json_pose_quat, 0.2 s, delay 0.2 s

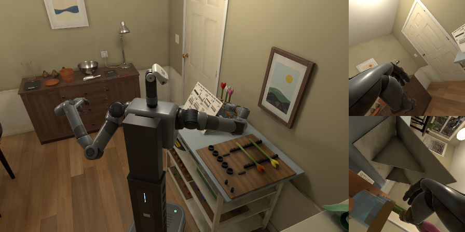R 690 -428 190, 97 5 -23, -6 100 -1, 26, tips 16 25 124, 25 68 125, 6 68 125, -13 40 67. L 215 580 294, 58 -1 -82, -82 1 -58, 45, tips 17 -16 123, 26 -77 124, 6 -77 124, -13 -41 67. Base. Camera -994 -401 1186, 80 21 -56, 25 -97 0
{"right": {"position": [0.690, -0.428, 0.190], "rotation": [0.621, -0.027, 0.783, 0.012], "gripper": 0.026, "thumb": [0.016, 0.025, 0.124], "index": [0.025, 0.068, 0.125], "middle": [0.006, 0.068, 0.125], "ring": [-0.013, 0.040, 0.067]}, "left": {"position": [0.215, 0.580, 0.294], "rotation": [0.213, -0.671, 0.676, -0.216], "gripper": 0.045, "thumb": [0.017, -0.016, 0.123], "index": [0.026, -0.077, 0.124], "middle": [0.006, -0.077, 0.124], "ring": [-0.013, -0.041, 0.067]}, "base": [0.000, 0.000, 0.000]}

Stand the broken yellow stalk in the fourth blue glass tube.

{"right": {"position": [0.691, -0.429, 0.265], "rotation": [0.622, -0.027, 0.783, 0.012], "thumb": [0.017, 0.025, 0.124], "index": [0.026, 0.068, 0.125], "ring": [-0.013, 0.040, 0.066]}, "left": {"thumb": [0.017, -0.015, 0.124]}}
